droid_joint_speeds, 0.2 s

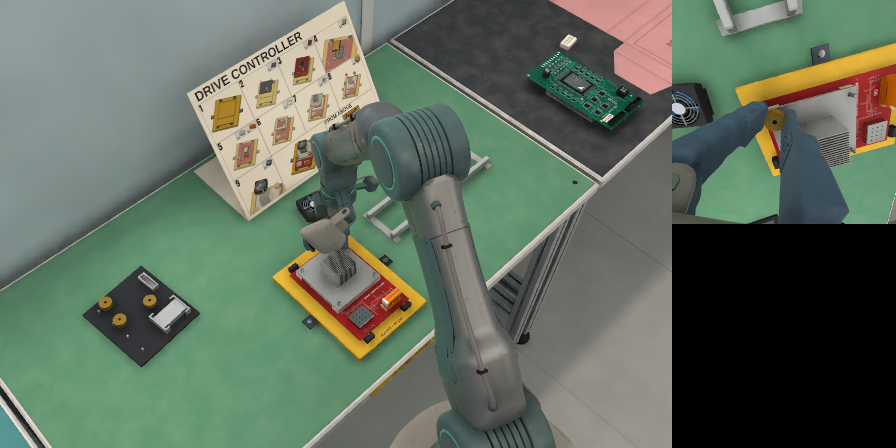R joints 17 40 100 1 45 -80, 548 -152 51, -9 4 -99, -89 45 10, 22. Torso joints 175. Base. Camera -120 407 1273, 46 -38 -80, -63 -78 1

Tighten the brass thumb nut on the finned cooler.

[0.06, -0.01, 0.02, 0.30, -0.08, 1.95, 1.00, 0.000, 0.000, 0.000, 0.00]
